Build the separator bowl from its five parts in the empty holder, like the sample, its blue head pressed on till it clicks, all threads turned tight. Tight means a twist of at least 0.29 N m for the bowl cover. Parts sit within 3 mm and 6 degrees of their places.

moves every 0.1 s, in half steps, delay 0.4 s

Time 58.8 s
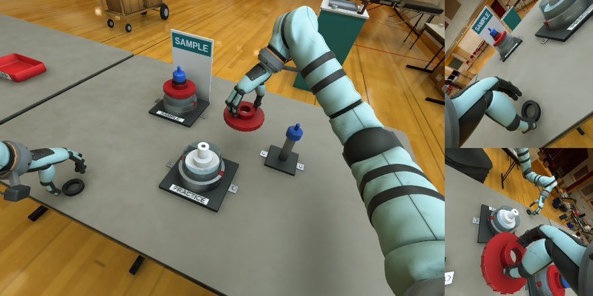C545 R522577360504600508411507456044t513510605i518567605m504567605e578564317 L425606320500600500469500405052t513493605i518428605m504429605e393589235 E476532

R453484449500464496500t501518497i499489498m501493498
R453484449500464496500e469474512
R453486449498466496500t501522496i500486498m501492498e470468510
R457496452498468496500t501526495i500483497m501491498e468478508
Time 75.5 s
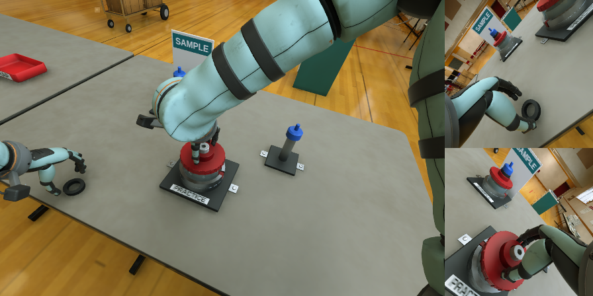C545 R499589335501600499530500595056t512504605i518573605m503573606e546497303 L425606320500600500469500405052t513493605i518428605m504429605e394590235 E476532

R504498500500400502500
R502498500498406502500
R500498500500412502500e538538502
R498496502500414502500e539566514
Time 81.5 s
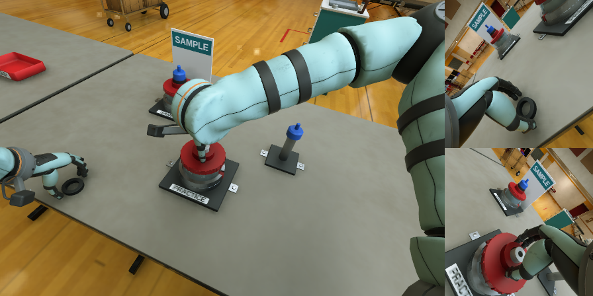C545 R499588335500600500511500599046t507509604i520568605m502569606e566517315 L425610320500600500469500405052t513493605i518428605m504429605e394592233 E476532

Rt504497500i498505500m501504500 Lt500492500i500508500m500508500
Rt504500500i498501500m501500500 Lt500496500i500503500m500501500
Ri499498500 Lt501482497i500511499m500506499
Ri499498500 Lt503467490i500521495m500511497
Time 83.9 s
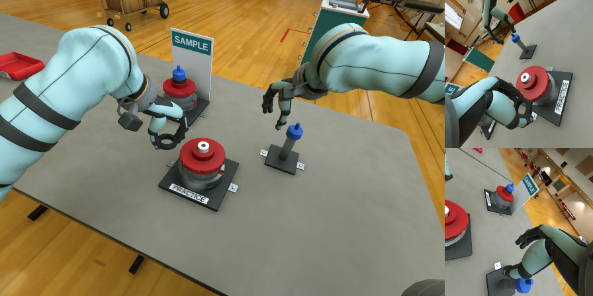C545 R540571348499600500470500595047t513510604i518570605m504570605e611523291 L483579331490599494423489438034t513483604i517438605m503435605e423566269 E476532

R510512501 L506522500t501484497i500509498m501508498
Lt501486497i499507498m500507498
R500496496500500500500 L498496496502500498500t501487498i499506499
L500496496t501484496i499508498
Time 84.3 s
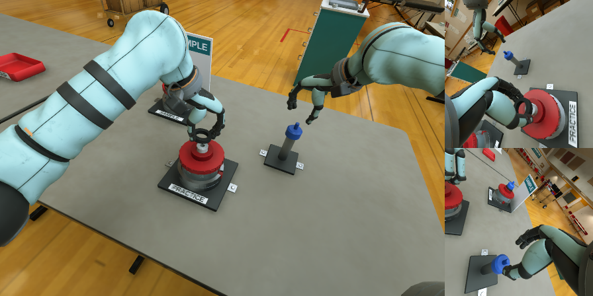C545 R556571353499600500454500589047t513510604i518570605m504570605e618526280 L499578334487599492414485451035t512484604i518438605m503435606e439558275 E476532

Lt502477494i500513497m500510497
Lt502472492i500516496m501511497
Lt503470490i499518495m501512496
R496496498 L496496496
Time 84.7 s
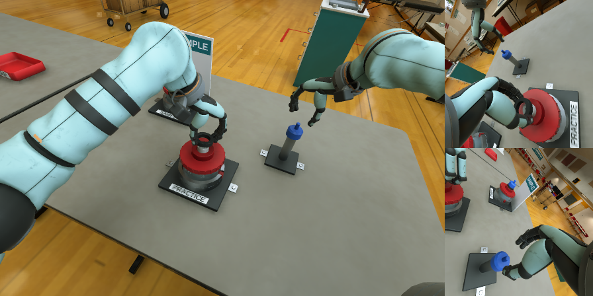C545 R557572353500600500453500588047t513510604i518570605m504570605e620526279 L500580334488599493414486452036t513485605i518438605m503435605e441559275 E476532

R494496498 L494496496t502471491i499517496m500512497
Lt502472492i499516496
Lt502474492i499515496m500511497
Lt502478494i499513497m501510497
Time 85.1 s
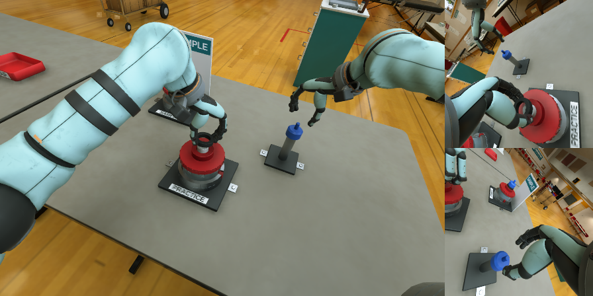C545 R557572353500600500453500588047t513510604i518570605m504570605e620526279 L500580334488599493414486451035t513484604i518438605m504436605e441560275 E476532

Lt501481495i500511498m501509498
L500496494502500502500t501483496i500509498m501508498
L501498490506502504500t501484496e504512498
L501502490506502502500t501483496e502514498
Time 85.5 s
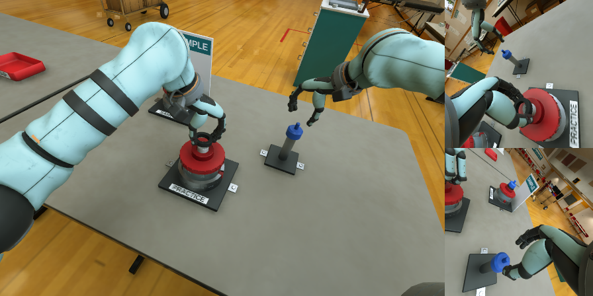C545 R556572354500600500453500588047t513510604i518570605m504570605e619526280 L499580334488599493414486451035t513484605i517438605m503436605e441560275 E476532

L500504494t501479495i499511498m501509498e502510498
L498502496t502474493i499515497m501511497
L500504496t502472492i499516496m500512497
L498504496
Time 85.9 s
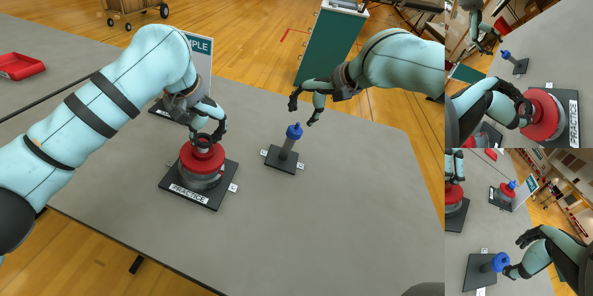C545 R556572354500600500453500588047t513510604i518570605m504570605e619526280 L499580333486599495414486452035t513485604i518438605m503436605e441561275 E476532

L496502496t502473492
L496502496502500498500t502475493i500515496m501511497
L496502496504500496500t501476494i500514497m501510497
L496502496505500490500t501477494i500513497
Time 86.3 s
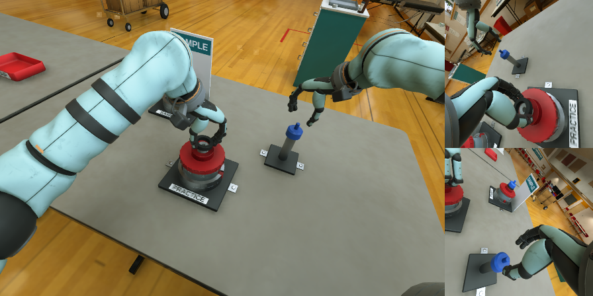C545 R556572354500600500453500588047t513510604i518570605m504570605e619526280 L500582333486599496413486452035t513484604i517438605m503436605e440563274 E476532

L494504496509500481500t501478494i499512497e467524492
L494506496509500481500t501480495i499511497m501509497e463518492
L496508496i499510498m501509498
L498506498e494500498
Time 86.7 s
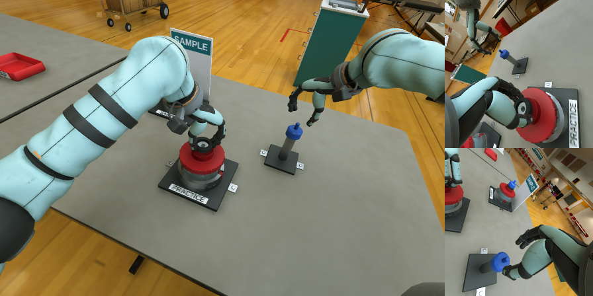C545 R556572354500600500453500588047t513510604i518570605m504570605e619526280 L499583333489599498413489452035t513484604i518438605m503436605e439564274 E476532

Lt502478495i499512498e498496500
Lm500510497
Lt502478494i499513497
Li499512497
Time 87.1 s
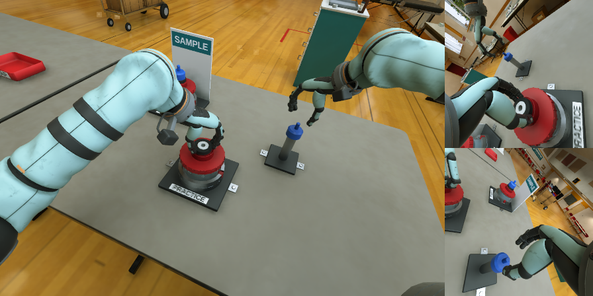C545 R557572354500600500453500588047t513510604i518570605m504570605e620526280 L499585333498600503413500451035t513484604i518438605m504435605e433568272 E476532

R500504498 Lt500489498i500506499m500505499
R500520498500498500500 Lt499500500i500500501m501500500
R500536496500496500500 Lt500501500i500499500m500499500
R500546496 Lt500501500i500498500m500498500
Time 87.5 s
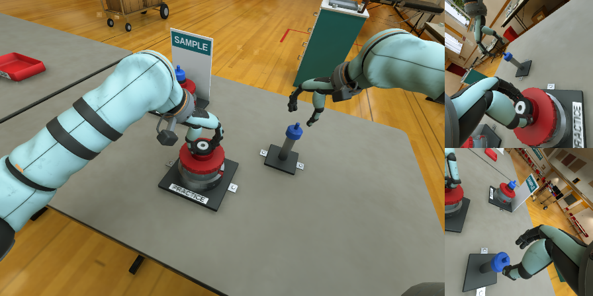C545 R556572354500600500453500588047t513510604i518570605m504570605e619526280 L499585333498600503413500451035t513484604i518438605m504436605e433568272 E476532

R500544498 Lt500501500i500497500m500498500
R498534498 Lt500502500i500497500m500497500
R498520496 Lt500506500i500494500m500494500
Lt500504500i500496500m500493500
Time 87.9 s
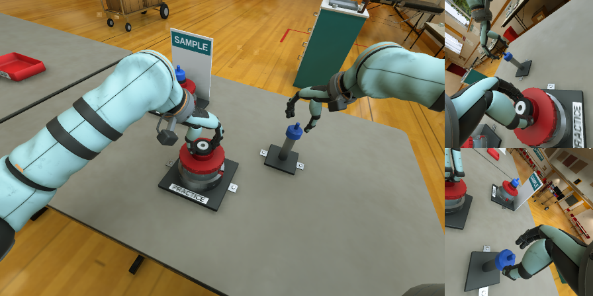C545 R557577354500600500452500588048t513509604i518570605m504570605e619526280 L499585333498600503413500451038t513486605i518437606m504434605e433568272 E476532

Lt500502500m500493500
Lm499500500
Rt500506500i500495500m500495500 Lm500503500
Rt500512500i500489500m500489500 Lm500504500
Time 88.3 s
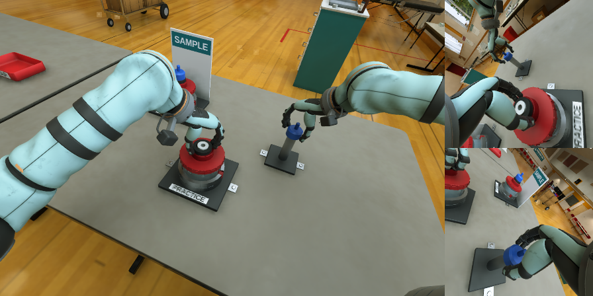C545 R557586353500600500452500588048t513509604i518570605m504570605e619527281 L499585333498600503413500451046t513490605i518432605m504431605e433568272 E476532

Rt500512500i500488500m500488500
Rt500503500i500498500m500499500
Rt502519495i499490497m500497498
Rt504536486i499480493m500491496
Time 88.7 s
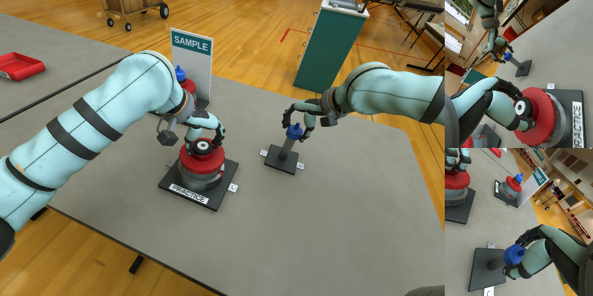C545 R557586353500600500452500588042t513512604i518567605m504567605e619527281 L499585333498600503413500451049t513491605i518431606m503429605e433568272 E476532

Rt504539483i499475491m500488496
Rt503529489i499480494m501490497
R500486498t502526491i499481495 L498486496
R500466498 L498464496
